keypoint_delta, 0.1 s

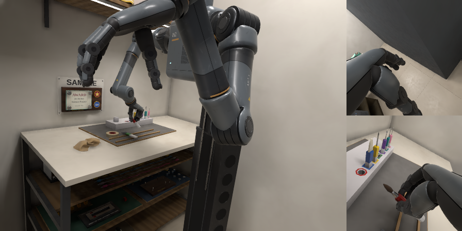R -219 303 1238, -14 97 20, 66 -6 75, 11, tips 17 33 123, 25 61 124, 6 60 124, -13 42 56. L -81 18 346, -1 100 0, 89 1 45, 96, tips 17 13 122, 29 -106 123, 6 -107 125, -18 -107 121. Base. Camera 402, 2 20 98, 99 -11 0

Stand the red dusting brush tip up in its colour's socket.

R514501499461473556448473539t502513496i499494497m500494497r500500500 L500500500t500500500i500500500m500500500r500500500 B500500500
